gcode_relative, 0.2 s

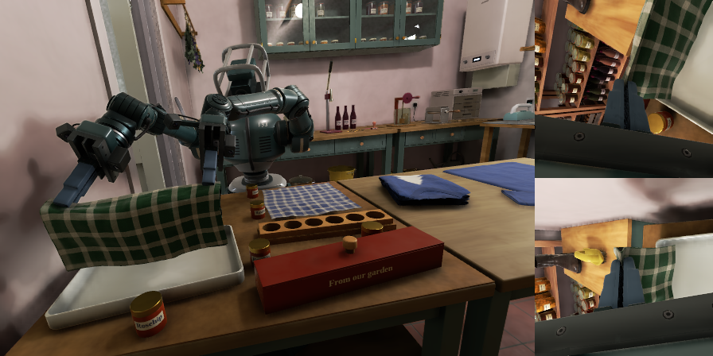R 783 -234 998, 76 -19 -62, -65 -34 -68, 2. L 726 -26 996, 81 3 -58, -56 -25 -79, 2. Base. Camera 1139 88 1105, -97 -3 -26, 0 100 -8

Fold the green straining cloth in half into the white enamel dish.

T1 G91 G1 X0.0 Y0.0 Z0.0 A0.0 B0.0 C0.0 S0.3
T2 G91 G1 X0.0 Y0.0 Z0.0 A0.0 B0.0 C0.0 S4.6
